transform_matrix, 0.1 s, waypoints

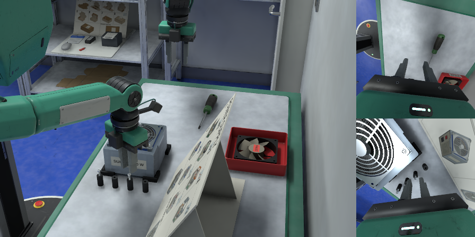R 524 -257 89, 1 0 -100, 86 -50 1, 21. L 552 185 198, 0 0 -100, 100 0 0, 42. Base. Camera 860 -1146 795, -19 84 -52, 98 22 0
right matrix: 0.505 0.863 0.006 0.524 0.863 -0.505 -0.001 -0.257 0.003 0.006 -1.000 0.089; gripper: 0.021
left matrix: -0.003 1.000 0.000 0.552 1.000 0.003 -0.002 0.185 -0.002 0.000 -1.000 0.198; gripper: 0.042
base: 0.000 0.000 0.000

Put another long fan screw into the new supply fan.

right matrix: 0.509 0.861 0.008 0.524 0.861 -0.509 0.003 -0.257 0.007 0.005 -1.000 0.083
left matrix: -0.007 1.000 0.000 0.552 1.000 0.007 -0.001 0.186 -0.001 0.000 -1.000 0.199
